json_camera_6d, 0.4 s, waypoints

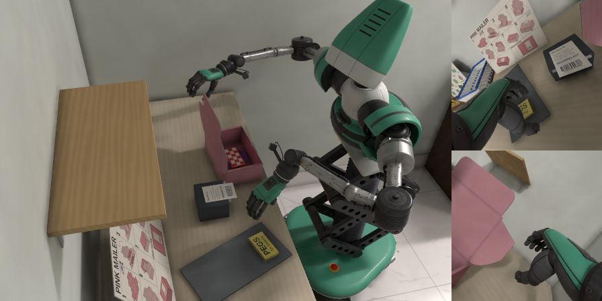R -110 -223 1858, -51 83 23, -60 -16 -78, 61, tips 14 9 124, 21 85 125, 4 85 125, -13 85 121, -27 87 110. L 123 190 1538, 0 74 68, 88 -33 35, 70, tips 15 -4 124, 21 -90 126, 4 -90 125, -12 -90 122, -27 -92 108. Base. Camera 1285, 0 -74 -67
{"right": {"position": [-0.110, -0.223, 1.858], "rotation": [0.614, 0.539, -0.577, -0.600, -0.155, -0.785], "gripper": 0.061, "thumb": [0.014, 0.009, 0.124], "index": [0.021, 0.085, 0.125], "middle": [0.004, 0.085, 0.125], "ring": [-0.013, 0.085, 0.121], "little": [-0.027, 0.087, 0.110]}, "left": {"position": [0.123, 0.190, 1.538], "rotation": [-0.483, -0.593, 0.645, 0.876, -0.329, 0.353], "gripper": 0.070, "thumb": [0.015, -0.004, 0.124], "index": [0.021, -0.090, 0.126], "middle": [0.004, -0.090, 0.125], "ring": [-0.012, -0.090, 0.122], "little": [-0.027, -0.092, 0.108]}, "base": [0.000, 0.000, 0.000]}

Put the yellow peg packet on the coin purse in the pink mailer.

{"right": {"position": [-0.110, -0.223, 1.858], "rotation": [0.614, 0.540, -0.576, -0.600, -0.155, -0.785], "gripper": 0.060, "thumb": [0.015, 0.009, 0.124], "index": [0.021, 0.084, 0.125], "middle": [0.004, 0.085, 0.125], "ring": [-0.013, 0.085, 0.121], "little": [-0.028, 0.087, 0.110]}, "left": {"position": [0.127, 0.269, 1.487], "rotation": [-0.510, -0.582, 0.633, 0.860, -0.348, 0.373], "gripper": 0.071, "thumb": [0.015, -0.004, 0.124], "index": [0.021, -0.090, 0.126], "middle": [0.004, -0.089, 0.125], "ring": [-0.012, -0.090, 0.122], "little": [-0.027, -0.093, 0.108]}, "base": [0.000, 0.000, 0.000]}
